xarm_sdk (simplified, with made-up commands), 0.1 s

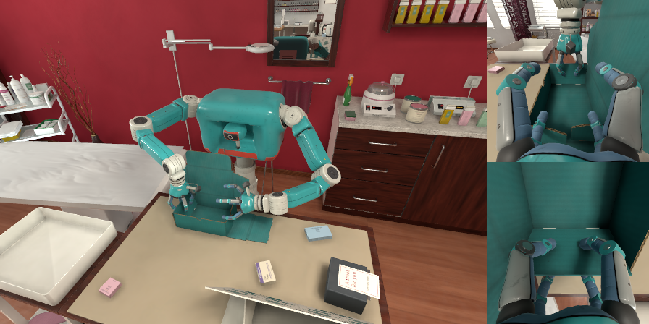R 497 -113 65, -1 -1 -100, 75 -66 0, 51, tips 0 -32 123, 32 0 123, 0 32 123, -32 0 123. L 492 89 132, 6 -98 -17, -70 -17 70, 105, tips 0 60 123, 59 0 124, 0 -59 124, -60 0 123. Base. Camera 1163 422 817, -78 -29 -56, -32 95 -4
right.set_servo_cartesian([496.7, -113.0, 65.3, -180.0, 0.5, 48.3])
right.set_gripper_position(343)
right.move_thumb(0.0, -32.3, 123.2)
right.move_index(32.2, 0.0, 123.0)
right.move_middle(0.0, 31.9, 123.1)
right.move_ring(-32.0, 0.0, 123.4)
left.set_servo_cartesian([491.7, 89.1, 131.9, 104.1, -44.1, -6.5])
left.set_gripper_position(706)
left.move_thumb(0.0, 59.6, 122.9)
left.move_index(59.0, 0.0, 123.6)
left.move_middle(0.0, -58.6, 123.5)
left.move_ring(-59.6, 0.0, 123.2)
base.move(0.0, 0.0, 0.0)

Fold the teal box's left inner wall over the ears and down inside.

right.set_servo_cartesian([497.7, -114.4, 72.0, -179.9, 0.6, 48.3])
right.set_gripper_position(336)
right.move_thumb(0.0, -32.1, 123.2)
right.move_index(30.6, 0.0, 122.5)
right.move_middle(0.0, 31.8, 123.1)
right.move_ring(-32.0, 0.0, 123.7)
left.set_servo_cartesian([491.0, 89.7, 120.4, 104.0, -43.2, -6.5])
left.set_gripper_position(793)
left.move_thumb(0.0, 59.7, 122.9)
left.move_index(58.6, 0.0, 123.5)
left.move_middle(0.0, -71.6, 119.5)
left.move_ring(-69.3, 0.0, 120.4)
